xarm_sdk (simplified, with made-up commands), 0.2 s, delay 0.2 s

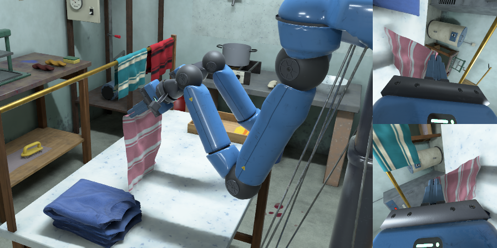R 566 -105 287, 79 1 -61, -61 0 -79, 2. L 565 103 289, 79 0 -61, 61 0 79, 2. Base. Camera -21 1133 759, 34 -85 -39, -92 -39 5
right.set_servo_cartesian([565.6, -104.9, 287.1, -127.9, 0.0, -89.6])
right.set_gripper_position(14)
left.set_servo_cartesian([565.4, 103.2, 288.8, 127.8, -0.3, 90.1])
left.set_gripper_position(16)
base.move(0.0, 0.0, 0.0)

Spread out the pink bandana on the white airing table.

right.set_servo_cartesian([526.5, -104.7, 247.6, -130.6, 0.0, -89.6])
right.set_gripper_position(0)
left.set_servo_cartesian([526.4, 103.4, 249.1, 130.5, -0.3, 90.1])
left.set_gripper_position(0)
